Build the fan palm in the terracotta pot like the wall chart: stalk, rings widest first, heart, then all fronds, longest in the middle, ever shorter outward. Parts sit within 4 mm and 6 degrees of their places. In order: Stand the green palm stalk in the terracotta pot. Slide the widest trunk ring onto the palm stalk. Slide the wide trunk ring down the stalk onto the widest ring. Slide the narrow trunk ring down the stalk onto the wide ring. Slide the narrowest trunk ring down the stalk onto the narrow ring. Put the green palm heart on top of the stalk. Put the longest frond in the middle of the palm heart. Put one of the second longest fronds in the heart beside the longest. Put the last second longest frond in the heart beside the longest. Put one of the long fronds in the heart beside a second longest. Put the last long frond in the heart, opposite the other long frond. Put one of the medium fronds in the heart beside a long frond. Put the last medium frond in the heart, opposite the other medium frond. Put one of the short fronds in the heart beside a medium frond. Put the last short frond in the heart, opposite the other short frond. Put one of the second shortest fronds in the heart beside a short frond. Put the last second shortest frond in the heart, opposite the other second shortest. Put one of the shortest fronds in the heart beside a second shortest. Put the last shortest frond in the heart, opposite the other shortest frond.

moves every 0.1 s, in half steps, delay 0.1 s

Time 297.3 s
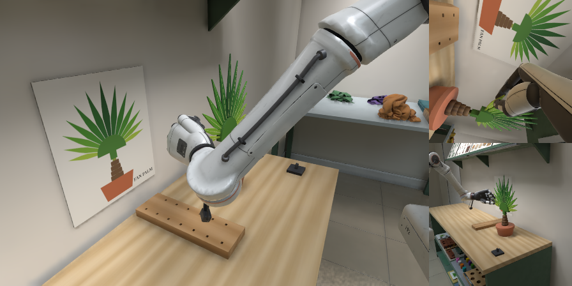C524 R493570416537521590410483541000t522557676i523577678m509564590r486561579l469559572e572483342

R509502509
R507502512
R507502512
R509500509
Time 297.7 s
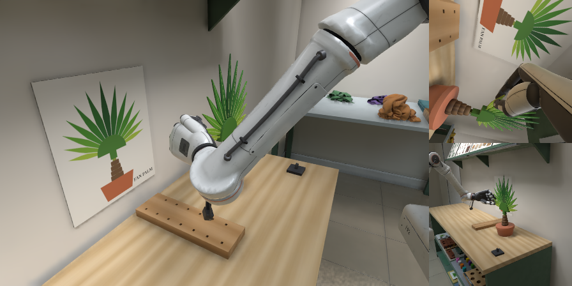C524 R494570418537521590410483541000t522557676i523577678m509564590r486561579l469559572e572483342

R509500509
R507500510
R507500510
hold
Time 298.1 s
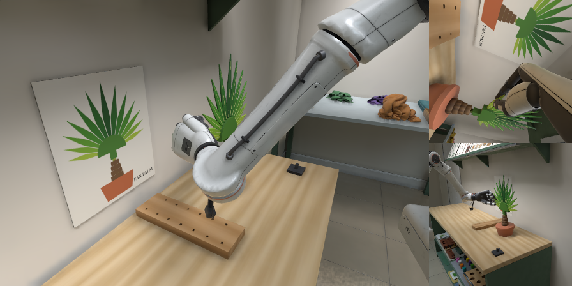C524 R495571420537521590410483541000t522557676i523577678m509564590r486561579l469559572e572483343

hold
hold
hold
hold
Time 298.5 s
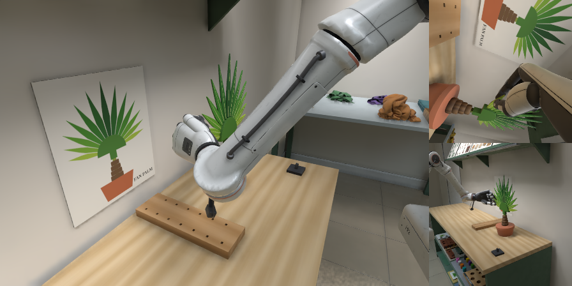C524 R495571421537521590410483541000t522557676i523577678m509564590r486561579l469559572e573483344

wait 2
Rt502511497i502488496
Rt500503499i500497499
Rt500499500i500501500
Rt500499500i500502500
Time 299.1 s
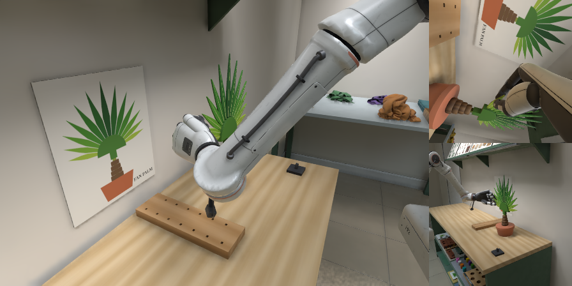C524 R495571421537521590410483541000t522557677i523577678m509564590r486561579l469559572e573483344

Rt500498500i500502500
Rt500498500i500502500
Rt500495500i499505500m500500503r500499502l500499502
Ri499504500m500501506r500495505l501496504
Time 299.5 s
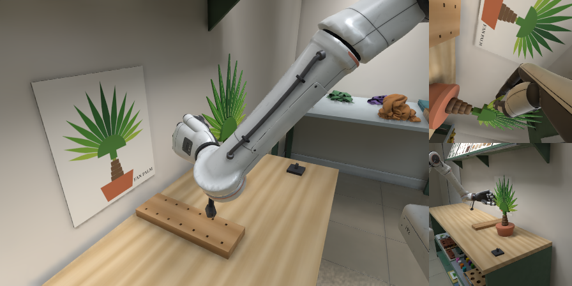C524 R495571421537521590410483541000t521554677i523579678m509564590r486561579l469559572e573483344

Rm500499506r500497508l501497507
Rm500496507r500499505l501499504
R502498498t500498500i500502500m499497507r500500503l501500503
R500494492r500500503l501500502
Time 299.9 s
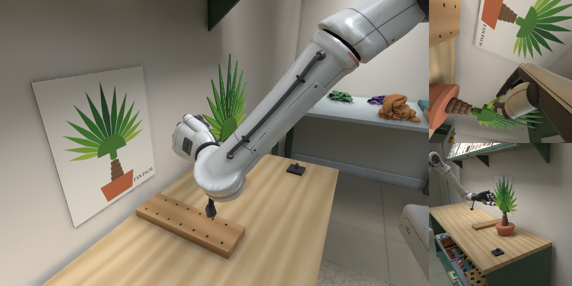C524 R495571421537521590410483541001t521550677i522583678m510562597r486557587l469556579e573483344

R495490484t500498500m500500503l500500502
R491486481m500500503r500500503l500500502
R487482481m500501503r500500503l500500502
R487480481r500500503l501500502
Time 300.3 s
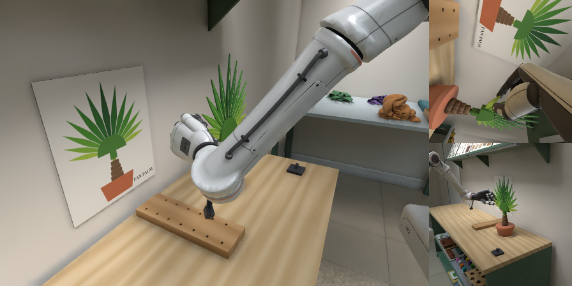C524 R494569418537521591410483541003t521548677i523585678m509560603r486557590l469556581e573483342

R489482479t500497500i499503500m500501502r500500503l501500503
R491484477t500491500i499509500
R496488474t500486500i499514500
R506494474500498500500t500483500i499517500
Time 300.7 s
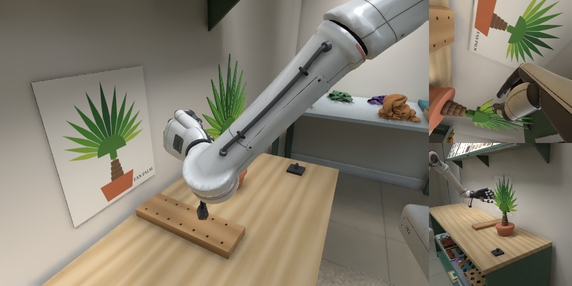C524 R491566413537521591410483541009t521545677i522588678m509562606r486557594l470556584e573482340

R514498471t500482500i499518500
R522500471500498498500t501487500i500513500
R528500472t500492500
R534494474t500497500
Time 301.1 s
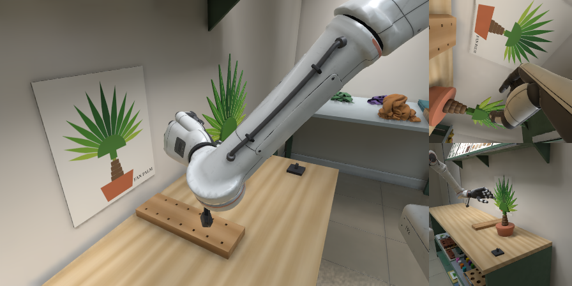C524 R492565407536521591410483539038t521526677i521608678m509562606r486557594l470556584e575480337

R539490476
R539486480
R541484483
R541482489
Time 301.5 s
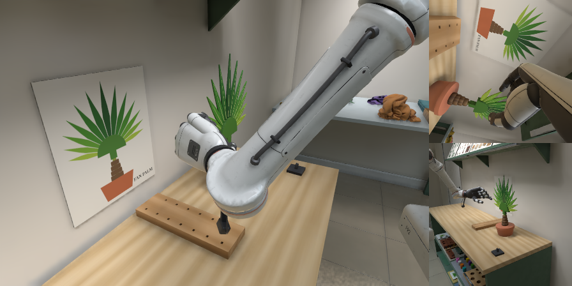C524 R501564401535520591409484538045t521521677i522612678m509562606r486557594l470556584e580476335

R540482492500504500500
R536482496
R532484498
R530486498500502502500
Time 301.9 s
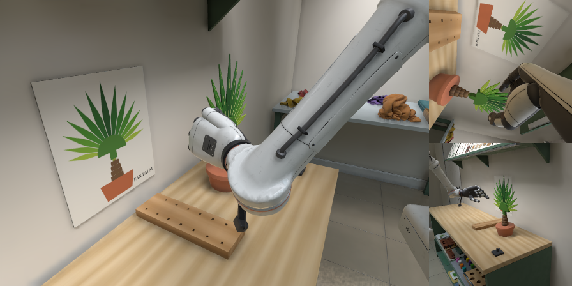C524 R509560399536520591410484539045t521521677i522612678m509562606r486557594l470556584e587471334

R524488499
R516490499
R510494501
R506496502500502500500
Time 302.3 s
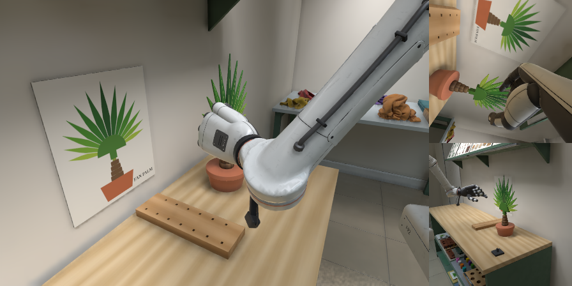C524 R514558399536521591410483540045t521521677i522612678m509562606r486557594l470556584e591469334

hold
R502500500
hold
R504494504498502500500t500506500i500496500
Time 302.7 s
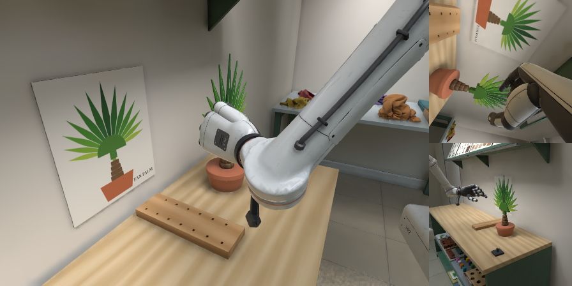C524 R514558399537521591410483541045t521521677i522612678m509562606r486557594l470556584e591469334

R507484516492506502500t500511500i500490500
R512472527482512503500t500513500i500487500
R518460539474516506500t500511500i500487500
R523452547468516508500t500510500i500487500
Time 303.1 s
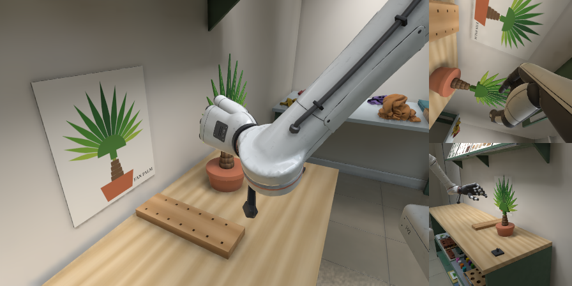C524 R515556401540525588412484544034t521528677i522605678m509562606r486557594l470556584e594467336

R525450553466516508500t500510500i500486500
R525448555467516510500t500510500i500493500
R527450554465516512500t500500499i500496499
R529450554465514514500t500505499i501492498m500500498r500500499l500500499
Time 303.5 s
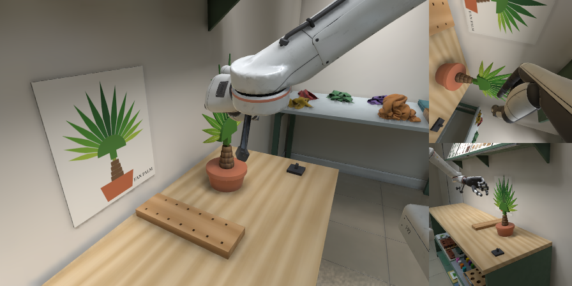C524 R521546412550548572420494559010t521543677i522587679m509562606r486557594l470556584e606462340

R531452554467512514500t500502500i500498500m499500500r499500500l500500501
R532454556469512516500l500500501
R532458556469512518500t500499500i500501500m500500501
R532460556471510518500t500502500i500501500
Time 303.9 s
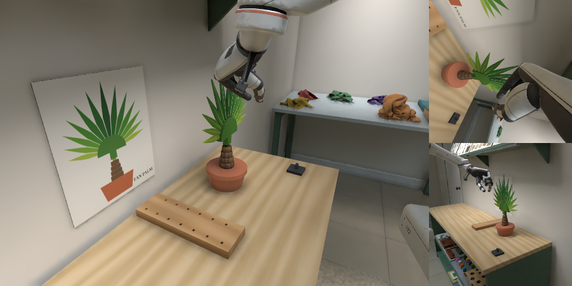C524 R527538423551570551427504568005t521546676i522584678m508562605r485557594l470556585e616459343

R531462554473508520500r501500500
R529464554473508520500
R529468554475508522500
R527472554475506522500
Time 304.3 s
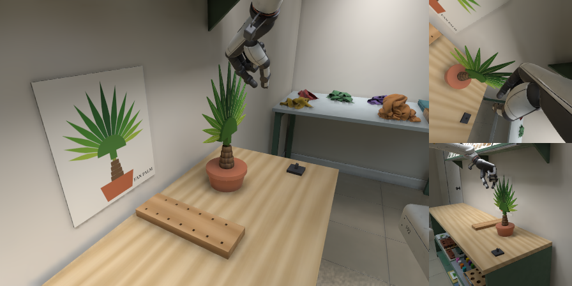C524 R532531433543585530431510571004t522548676i522584678m509562606r486557594l470556585e620459346

R529474554475506522500
R526478557477506523500
R524482557478506525500
R523486555480506525500
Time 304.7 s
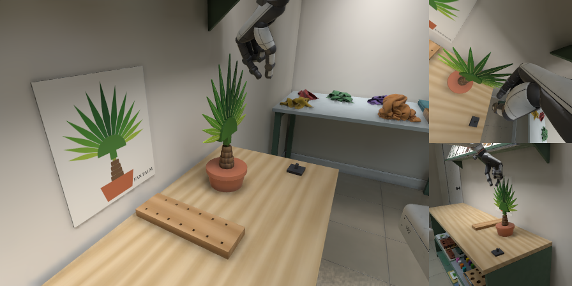C524 R537526445530595510432513572004t522548676i522584678m509562606r486557594l470556585e621459350

R522490557480504525500
R518492557478504527500
R513496555478504529500
R509502556480502531500
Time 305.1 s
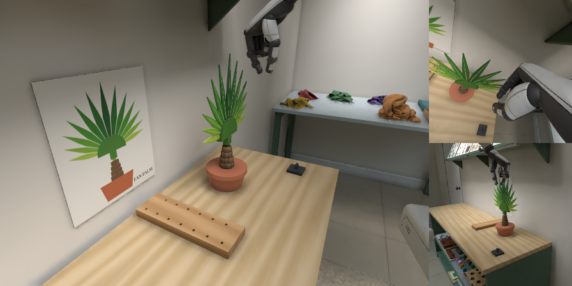C524 R539524456511599492432513572004t522548676i522584678m509562606r486557594l470556585e620461358

R505508554480500531500
R501512550478500533500
R495518546480500533500
R491522543480500533500
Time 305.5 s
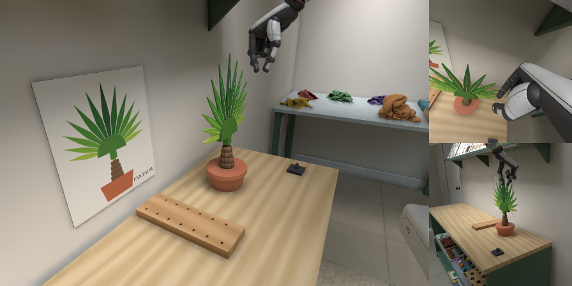C524 R539525468488596476429509570004t522548676i522584678m509562606r486557594l470556585e619465371

R486528539480498533500
R484532535480498533500
R484536529480498533500
R483534521482498529500
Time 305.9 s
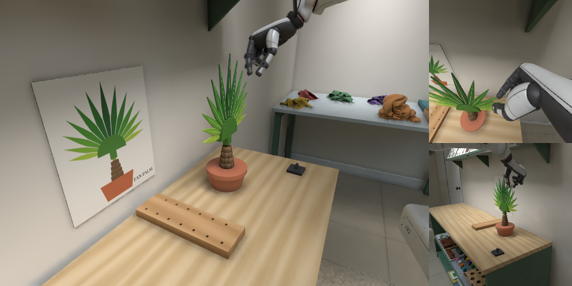C524 R534529476467586461426503568004t522548676i522584678m509562606r486557594l470556585e618473385

R487528515487500523500
R490518507493500514500
R498508500496500506500
R500502496
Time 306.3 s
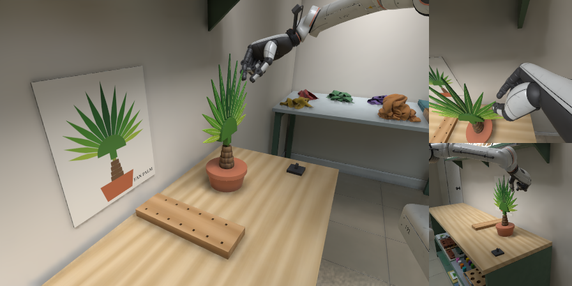C524 R531534480455576453426497567004t522548676i522584678m509562606r486557594l470556585e618479394

hold
hold
hold
hold
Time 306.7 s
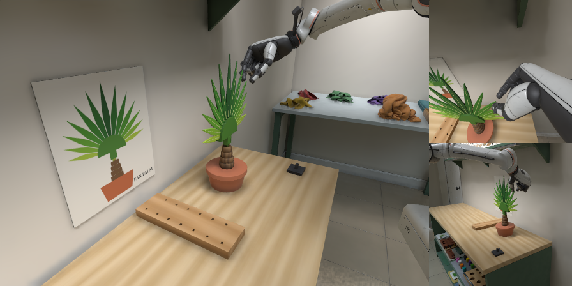C524 R531535480454574452426497567004t522548676i522584678m509562606r486557594l470556585e618479394

R500496494
hold
hold
hold
R493510490
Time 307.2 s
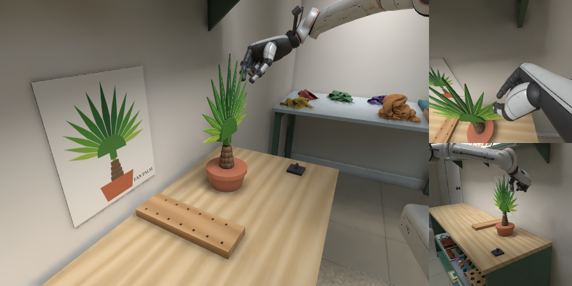C524 R530535480454574452426497567004t522548676i522584678m509562606r486557594l470556585e618479394

R485522481
R480530475
R483530477500500502500
R485524481
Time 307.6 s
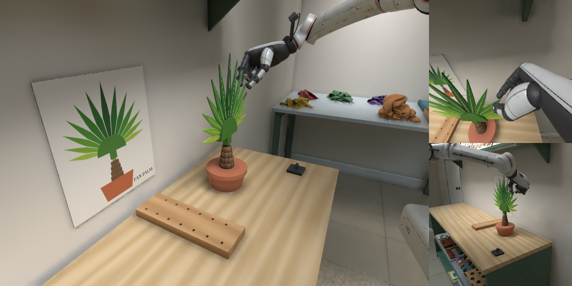C524 R528539477454574452426497567004t522548676i522584678m509562606r486557594l470556585e617478392

R487520483
R491510489
R496502496
R498498500
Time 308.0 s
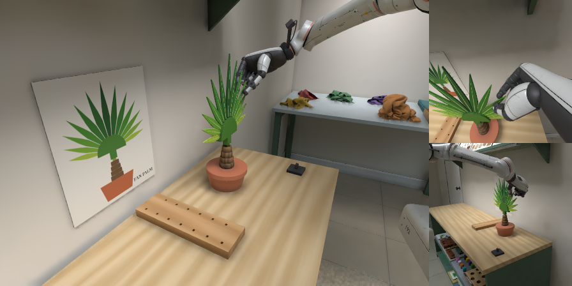C524 R524544474453574452426497567004t522548676i522584678m509562606r486557594l470556585e616478391

R498498500
R496498500
R496496500
R496498500
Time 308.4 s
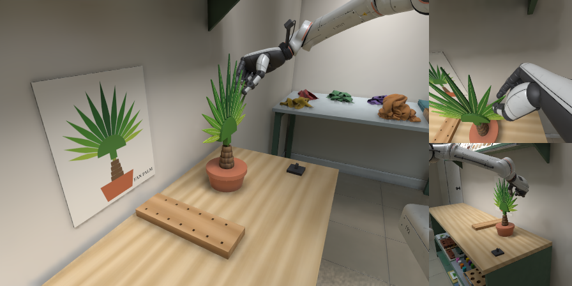C524 R523544475453574452426497567004t522548676i522584678m509562606r486557594l470556585e615478392

R498498500
hold
hold
R504496494
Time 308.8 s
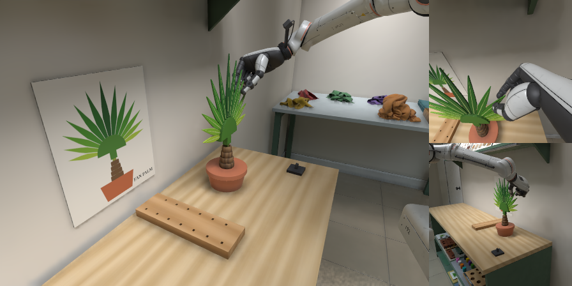C524 R523544475453574451426497567004t522548676i522584678m509562606r486557594l470556585e615479393

R506496494
hold
hold
hold
hold
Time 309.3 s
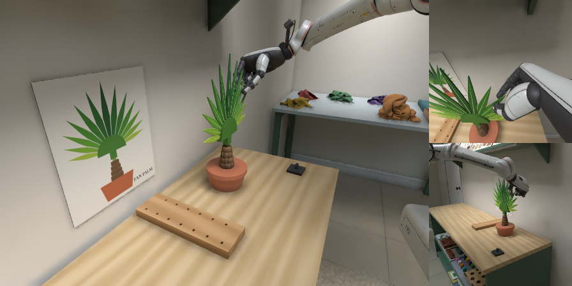C524 R523544475453574452426497567004t522548676i522584678m509562606r486557594l470556585e615478392

R506478504
R513456511
R519438519502500498500
R519432517504502496500
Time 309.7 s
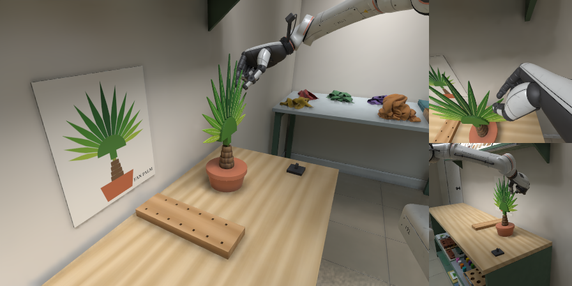C524 R525538477453574452426497567004t522548676i522584678m509562606r486557594l470556585e616478392

R514430503513502491500
R507430484523504485500
R496432468527504480500
R488436461529502480500
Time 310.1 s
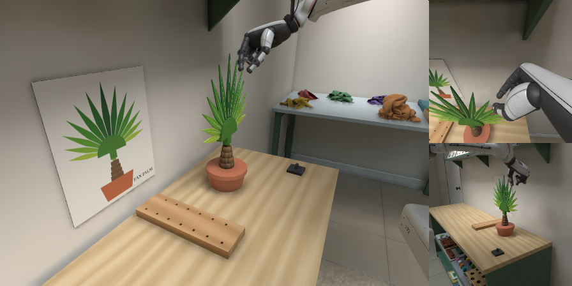C524 R528524477459583462427495568004t522548676i522584678m509562606r486557594l470556585e617474387

R477444451531502480500
R468452442531500480500
R460464432529498480500
R453476427529496480500
